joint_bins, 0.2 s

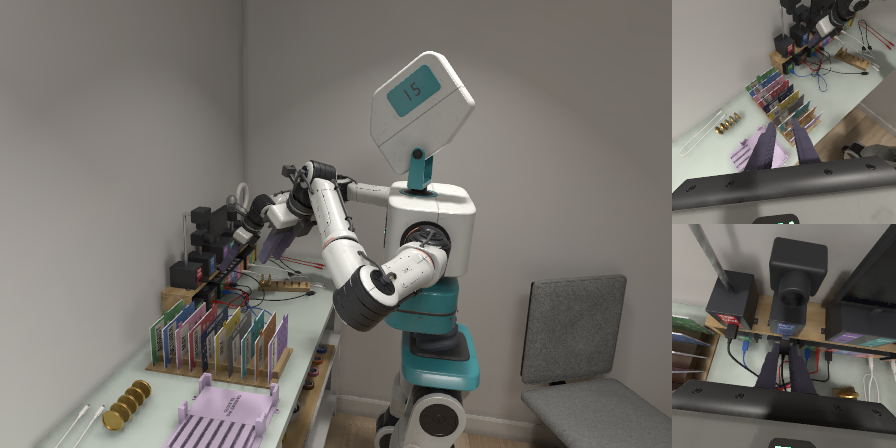R joints 89 32 -95 79 64 -65 56, 675 -184 159, 52 -1 -85, -3 -100 0, 18. L joints 96 72 -58 130 101 -86 27, 408 212 370, 47 -33 -82, -57 -82 0, 30. Torso joints 392. Base. Camera 128 1218 767, 12 -95 -29, -99 -14 5

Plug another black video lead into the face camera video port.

128 124 129 120 133 126 122 1 128 128 128 128 128 128 128 60 128 128 128 128
